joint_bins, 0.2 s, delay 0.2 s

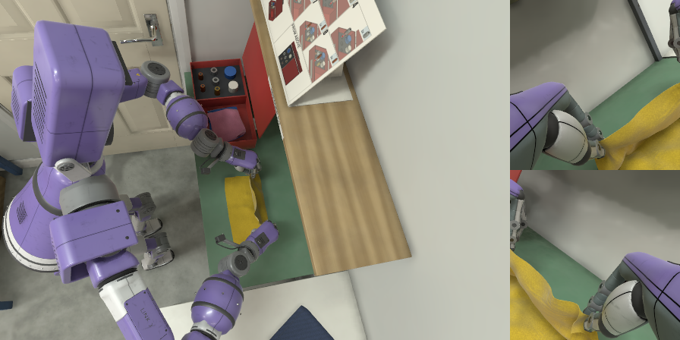R joints 93 87 -98 124 3 -20 91, 469 -279 91, 31 25 -92, 93 13 35, 0, tips 14 40 125, 21 52 126, 3 50 127, -13 47 121. L joints 85 25 -82 110 14 -57 65, 512 -93 92, 26 -25 -93, -81 47 -35, 0, tips 15 -44 124, 22 -51 126, 6 -48 124, -13 -47 121. Torso joints 422. Base. Camera 259 -389 1113, 24 28 -93, 89 -43 11

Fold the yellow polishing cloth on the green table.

114 128 121 131 63 112 179 0 128 128 128 128 128 128 128 128 128 128 128 128 110 135 127 137 95 132 137 0 128 128 128 128 128 128 128 128 128 128 128 128 128 128 128 128
